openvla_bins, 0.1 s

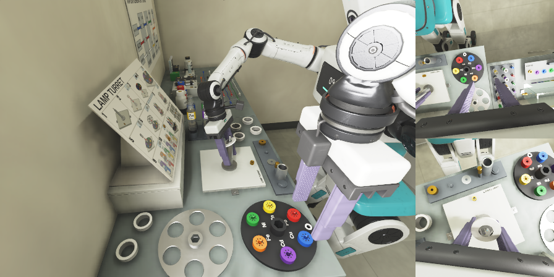R 83 69 741, 30 85 44, -43 53 -73, 52. L 171 123 330, 4 81 58, 7 58 -81, 60. Base. Camera 547, -5 -81 -58

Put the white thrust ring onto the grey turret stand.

128 130 130 128 128 128 84 128 128 128 128 128 128 119 128 128 128
